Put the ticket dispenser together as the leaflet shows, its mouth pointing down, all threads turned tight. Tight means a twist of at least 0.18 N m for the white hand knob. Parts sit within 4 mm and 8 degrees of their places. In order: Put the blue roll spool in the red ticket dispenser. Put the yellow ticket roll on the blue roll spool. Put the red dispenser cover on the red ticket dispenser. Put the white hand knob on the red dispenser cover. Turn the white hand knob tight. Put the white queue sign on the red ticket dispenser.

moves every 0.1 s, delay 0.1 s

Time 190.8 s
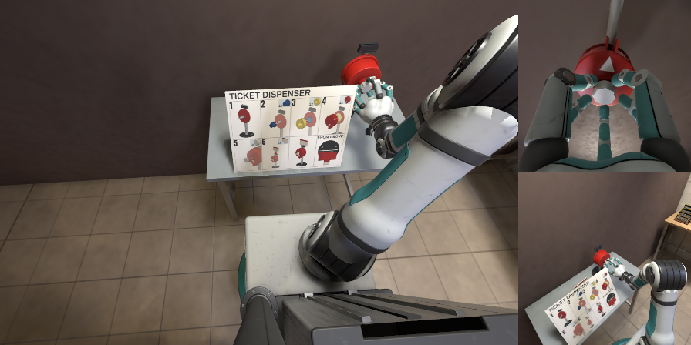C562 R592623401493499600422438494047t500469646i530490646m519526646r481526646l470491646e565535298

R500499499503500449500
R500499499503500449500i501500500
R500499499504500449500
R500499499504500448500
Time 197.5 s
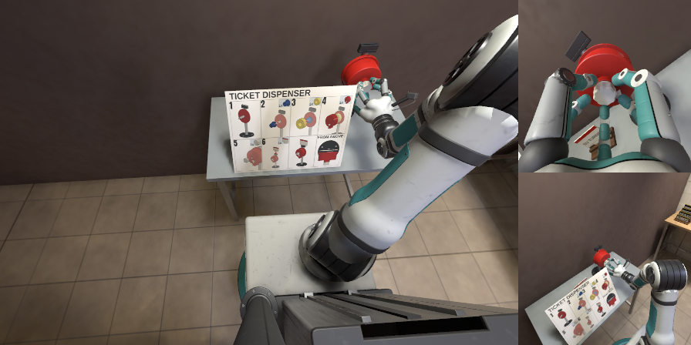C562 R592623402492500600485599499047t500468646i530490647m518525646r481526647l469490647e565535298

R500499499500500499500
hold
Ri499500500m500499500r501499500l502501500
Rt500503501i495501500m498497500r503496500l505502500
R500500500500500501500t500507501i495502500m495494500r505494500l506502500
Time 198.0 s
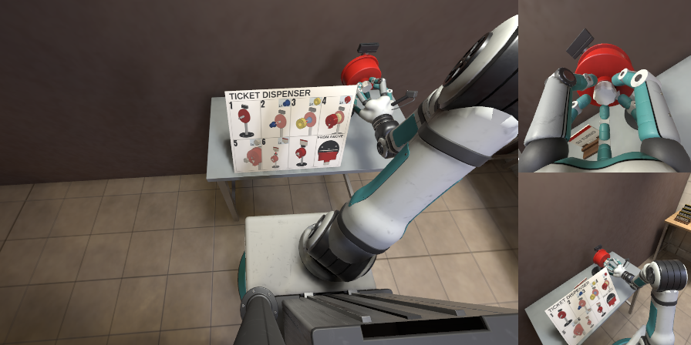C562 R592622401492500600490600499046t500469646i529490647m518525647r482525647l471491647e565535298

Rt500510500i495502500m497496500r503496500l506502500
R500499499500500501500t500506500i495502500m497496500r503496500l506502500
R500499499500500501500t500502500i497501500l503501500
R500499499500500502500t500509495i489503494m493490494r507490494l511503494
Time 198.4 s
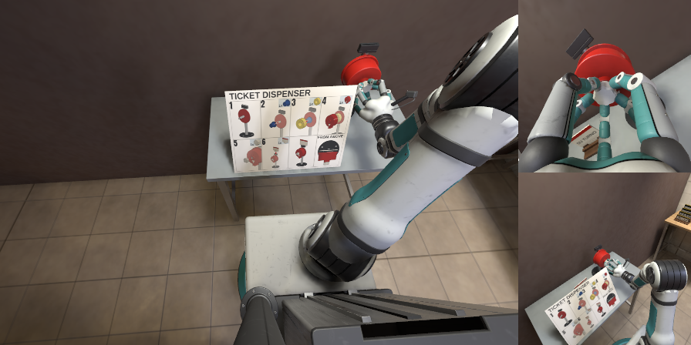C562 R592622402492500600489599499035t500475648i524492647m515521647r485521647l477493647e565535298

R500499499500500509500t500518490i478507487m486480486r514480486l522507486
R500499499499500518500t500521488i475508484m484477483r516477483l526508483
R500499498498500532500t500521488i475509484m483477483r515477483
R500499498497500544500t500522487i474509482m483476481r516476482l527508482
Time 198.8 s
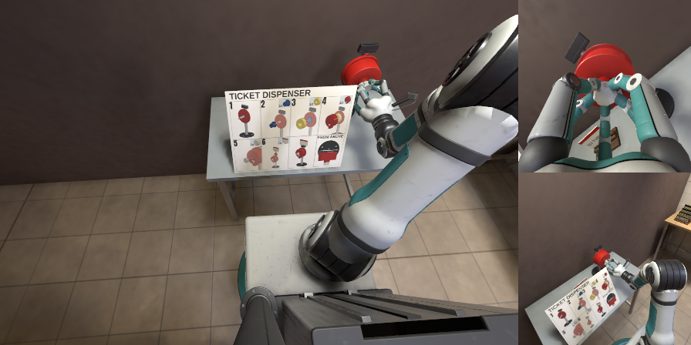C562 R592622402492500600470595497031t500477646i522493645m514519646r487519646l479493646e565535298

R500500498497500551500i473509482m482475481r516475481l527509482
R500500498497500552500
R500499498496500552500t500523486i472509481m482474480r517474480l528509481
R499499498496500552500
